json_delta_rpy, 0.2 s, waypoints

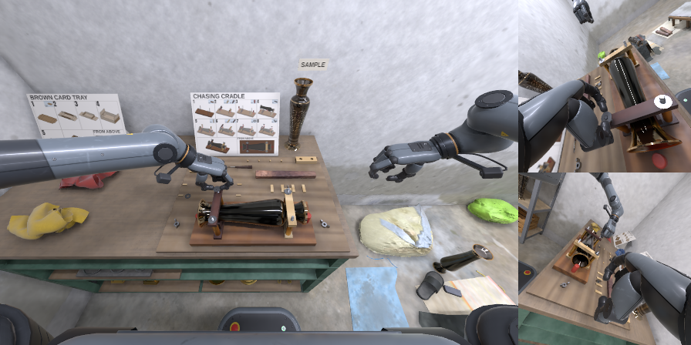R 462 -352 221, 5 23 -97, 17 96 24, 17, tips 17 23 107, 26 70 109, 6 44 75, -13 40 66. L 474 134 157, -1 0 -100, -25 97 0, 7, tips 17 -29 108, 25 -61 109, 6 -44 65, -13 -41 59. Base. Head 0 47. Camera 130 0 601, 68 0 -73, 0 -100 0

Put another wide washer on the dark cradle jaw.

{"right": {"position": {"x": 0.0, "y": -0.2, "z": 0.0}, "thumb": {"thumb_x": 0.1, "thumb_y": 0.1, "thumb_z": 0.4}, "index": {"index_x": 0.1, "index_y": 0.0, "index_z": 0.0}, "middle": {"middle_x": 0.0, "middle_y": 0.2, "middle_z": -0.7}, "ring": {"ring_x": -0.2, "ring_y": 0.1, "ring_z": -0.1}}, "left": {"position": {"x": 0.1, "y": -0.1, "z": -4.1}, "grip": 0.00, "thumb": {"thumb_x": 0.9, "thumb_y": -4.0, "thumb_z": -1.7}, "index": {"index_x": 0.0, "index_y": 4.5, "index_z": -2.1}, "middle": {"middle_x": 0.0, "middle_y": 0.0, "middle_z": -0.1}, "ring": {"ring_x": 0.1, "ring_y": -0.1, "ring_z": -0.1}}}
